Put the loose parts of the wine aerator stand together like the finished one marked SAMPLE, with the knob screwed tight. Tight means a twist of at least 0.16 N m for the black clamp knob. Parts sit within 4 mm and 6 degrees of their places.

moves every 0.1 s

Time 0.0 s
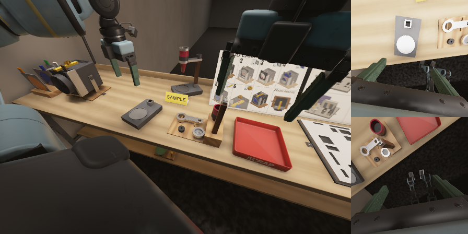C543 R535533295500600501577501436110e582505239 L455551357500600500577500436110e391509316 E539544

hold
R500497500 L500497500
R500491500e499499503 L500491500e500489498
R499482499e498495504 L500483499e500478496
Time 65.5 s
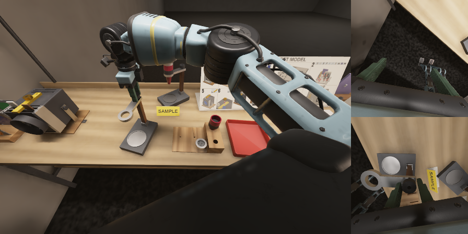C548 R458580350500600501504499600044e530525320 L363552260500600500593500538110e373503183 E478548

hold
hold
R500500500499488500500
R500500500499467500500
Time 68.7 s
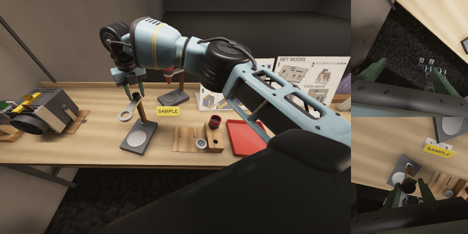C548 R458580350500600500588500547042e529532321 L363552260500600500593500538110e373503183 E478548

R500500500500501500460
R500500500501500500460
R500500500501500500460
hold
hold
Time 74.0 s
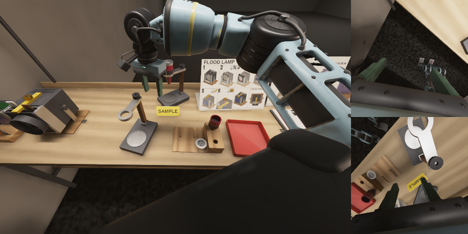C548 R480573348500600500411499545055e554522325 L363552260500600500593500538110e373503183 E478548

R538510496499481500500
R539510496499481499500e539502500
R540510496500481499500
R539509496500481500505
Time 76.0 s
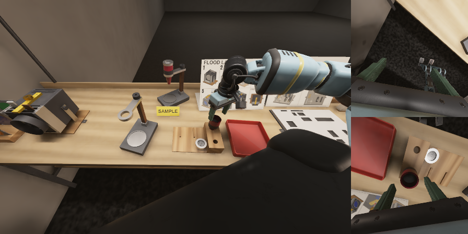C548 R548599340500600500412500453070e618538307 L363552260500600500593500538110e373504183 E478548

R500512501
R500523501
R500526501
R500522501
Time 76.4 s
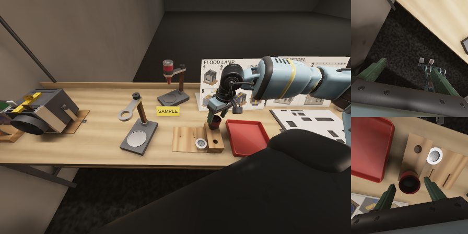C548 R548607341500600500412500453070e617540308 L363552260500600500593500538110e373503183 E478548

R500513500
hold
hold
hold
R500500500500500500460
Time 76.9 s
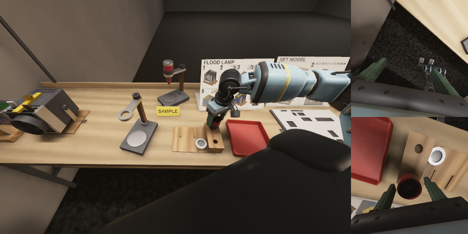C548 R548610341500600500412500453070e617542308 L363552260500600500593500538110e373503183 E478548

R500500500500500500460
R500500500500500500460
R500500500500500500460
R500500500500500500490
R500500500500500500490
R500500500500500500490
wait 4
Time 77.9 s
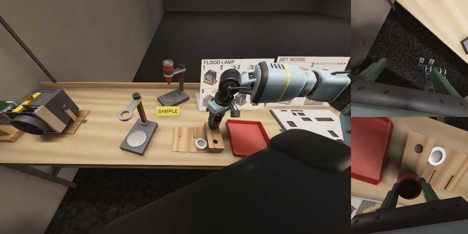C548 R548610341500600500412500453050e617542308 L363552260500600500593500538110e373504183 E478548

R500484500
R499466500
R496454499500498500500e499485500
R492450498499496500500e495482503
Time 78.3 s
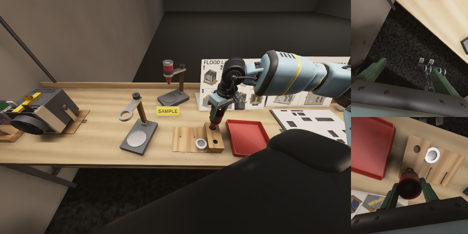C548 R547598340500600500412500452050e617538308 L363552260500600500593500538110e373503183 E478548

R482451498499493500500e487482509
R471456497500489500500e479480514
R462462495500485500500
R456468494500483500500
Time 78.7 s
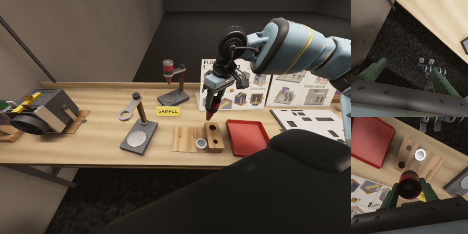C548 R535578339500600500421500439050e609529313 L363552260500600500593500538110e373503183 E478548

R454474494500482500500
R453476494500481500500
R453477494500481500500
R453478493500481500500e456484511
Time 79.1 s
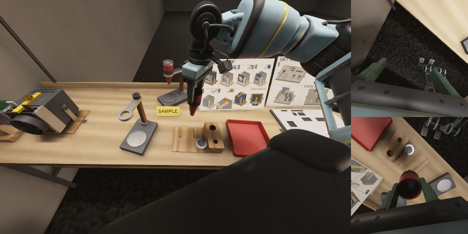C548 R515567336501600500441500419050e590523321 L363552260500600500593500538110e373503183 E478548

R452479493500482501500e455484508
R451480493500482501500e453487506
R450481494500482500500e450488503
R449484493500483500500e449489500
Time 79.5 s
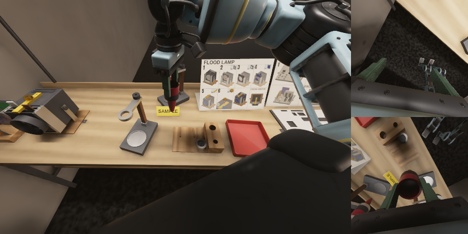C548 R493558333501600500466500406050e569516324 L363552260500600500593500538110e373503183 E478548

R448488492500484501500
R447491492500486501500
R447495493500488500500
R448497493500489500500
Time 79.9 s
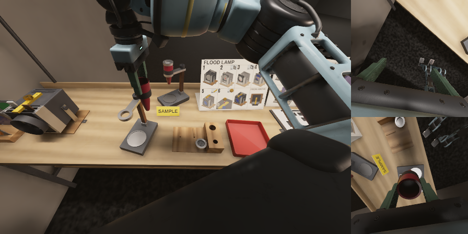C548 R470554330501600499488500401050e545514321 L363552260500600500593500538110e373503183 E478548

R457500494500492501500
R468502496501495501500
R481502498501497501500
R491501499
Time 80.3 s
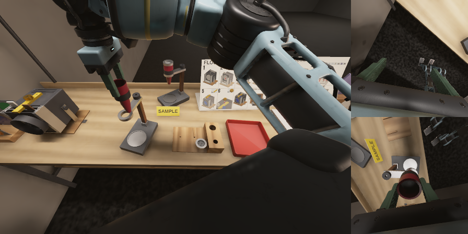C548 R455554328500600500497500400050e531515317 L363552260500600500593500538110e373503183 E478548

R496500500
hold
hold
R501500500
R500501500
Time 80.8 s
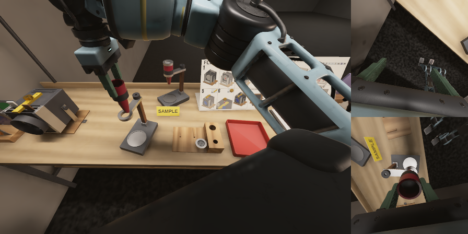C548 R454554328500600500497500400050e530515316 L363552260500600500593500538110e373503183 E478548

R494507500501500499500
R489514499
R491522499
R497526500501500500500
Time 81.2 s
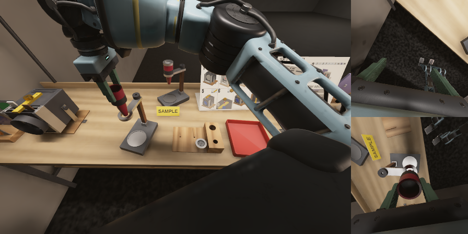C548 R451560327501600501497501400050e527518316 L363552260500600500593500538110e373504183 E478548

R501526500
R501523501
R500518501
R500515500
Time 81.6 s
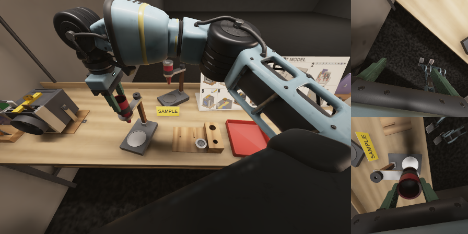C548 R451571327501600502497502400050e527523318 L363552260500600500593500538110e373504183 E478548

R501513500
R501512500
R501507500
hold
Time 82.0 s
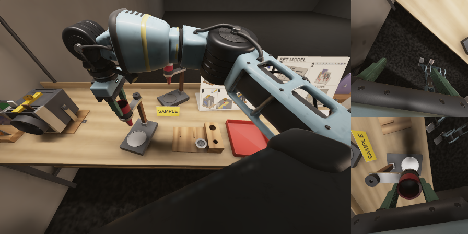C548 R451575327500600502498502400050e528525319 L363552260500600500593500538110e373504183 E478548

hold
hold
R500501501500500500519
hold
hold
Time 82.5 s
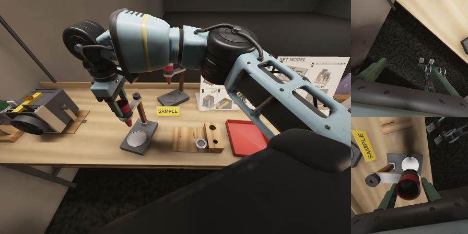C548 R451575328500600502498502400064e528525319 L363552260500600500593500538110e373504183 E478548

hold
hold
hold
R501485500
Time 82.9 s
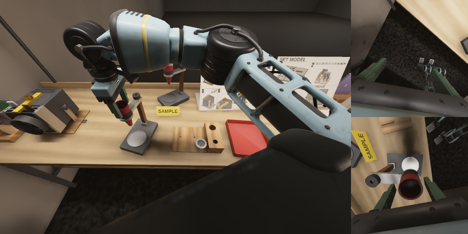C548 R451575328501600502498502400069e528525319 L363552260500600500593500538110e373503183 E478548

R504473499
R519480498
R536496497e536494513
R543512498e544500515
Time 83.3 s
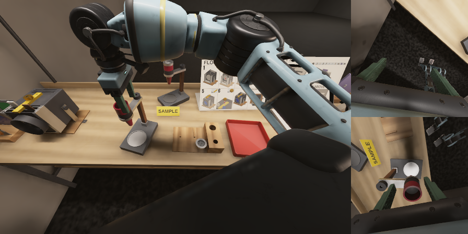C548 R462569327500600502497502400069e537521321 L363552260500600500593500538110e373503183 E478548

R544524498499500500503
R543529497
R542529496
R542529497
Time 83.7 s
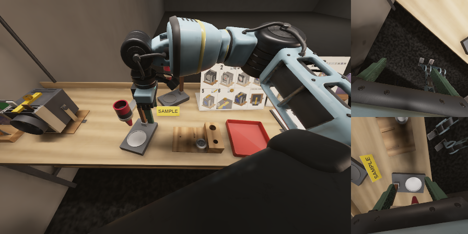C548 R481581325500600501498501400072e556526326 L363552260500600500593500538110e373503183 E478548

R542529497
R542529497
R542530497499500500503
R542530497
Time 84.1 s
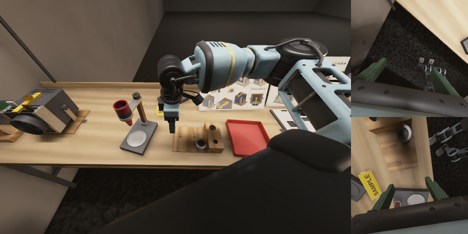C548 R499594324500600501498501400075e575533327 L363552260500600500593500538110e373503183 E478548

R542530497e540512493
R541530497
R540530498
R540532497
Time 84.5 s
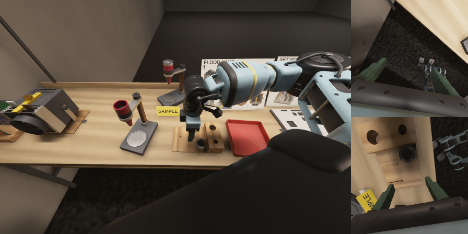C548 R518608323500600500498500400075e592539323 L363552260500600500593500538110e373503183 E478548

R538532497
R530526498
R522520498
R514513499
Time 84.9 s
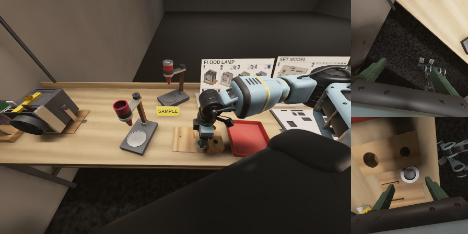C548 R530619322500600500498500400075e604545317 L363552260500600500593500538110e373503183 E478548

R507507500
R503502500
hold
R500500500
hold
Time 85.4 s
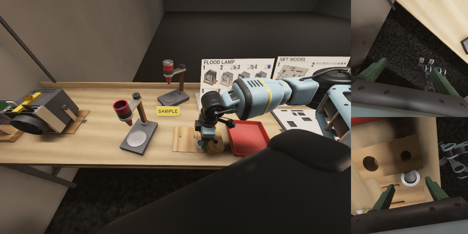C548 R531620322500600500498500400075e606545316 L363552260500600500593500538110e373503183 E478548

R500502500
R501513499
R501524499e496507502
R500526499
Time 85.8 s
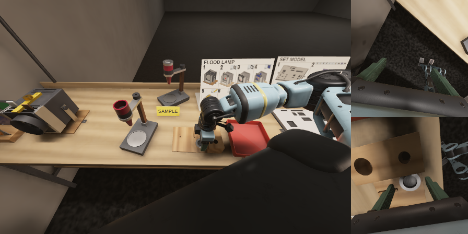C548 R531626321500600500498500400075e605547316 L363552260500600500593500538110e373503183 E478548

R500521500
R500513500
R500504500
hold
hold
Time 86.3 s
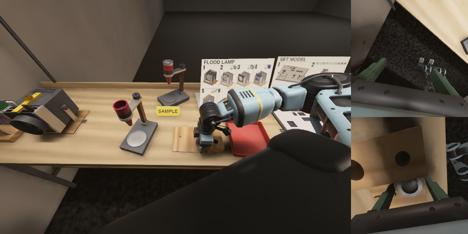C548 R531631321500600500498500400075e604550317 L363552260500600500593500538110e373503183 E478548

R500500500500500500460
R500500500500500500460
R500500500500500500460
R500500500500500500460
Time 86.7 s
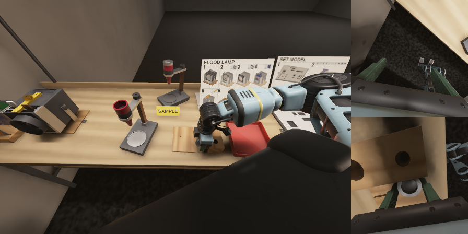C548 R531631321500600500498500400053e604550317 L363552260500600500593500538110e373503183 E478548

R500500500500500500490
R500500500500500500490
R500500500500500500490
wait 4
R500484500
R499467500
R494455501
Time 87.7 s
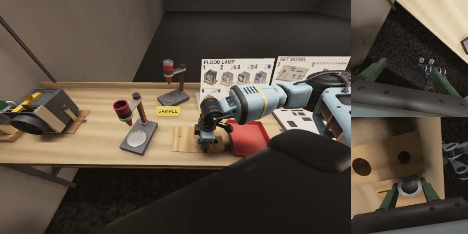C548 R531624321500600501498501400053e606547316 L363552260500600500593500538110e373503183 E478548

R488451501e494477504
R481450501e485476508
R475452502e480478510
R471456503e474478511
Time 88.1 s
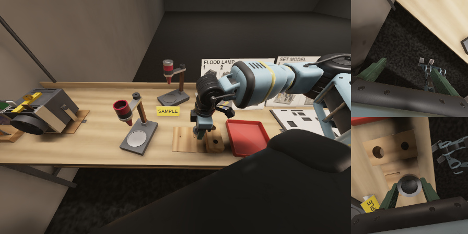C548 R525605322500600500498500400053e600537319 L363552260500600500593500538110e373503183 E478548

R467458503
R464461503
R462461503
R461462503
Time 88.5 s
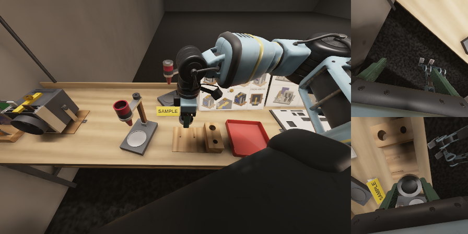C548 R508585324500600500497500400053e585529324 L363552260500600500593500538110e373504183 E478548

R460463503
R458466503
R456470504e456481500
R453475504
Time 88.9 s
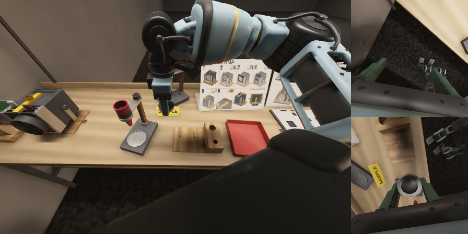C548 R489570325500600500498500400053e567520325 L363552260500600500593500538110e373503183 E478548

R450480504
R448486504500500501500
R450493505
R458498504
